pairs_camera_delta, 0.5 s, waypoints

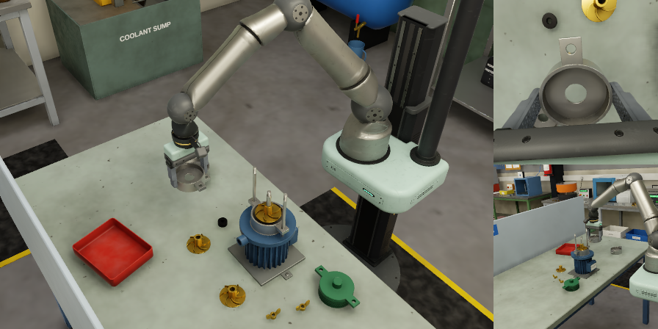R -157 30 1433, 0 75 66, -80 40 -45, 86. Base. Camera 1117, 1 -75 -66

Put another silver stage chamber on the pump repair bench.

position x=-11 y=+69 z=+71 rotation rx=+0.0 ry=+0.0 rz=+0.2 grip=-10 | base forward=+0 left=+0 turn_left=+0.0
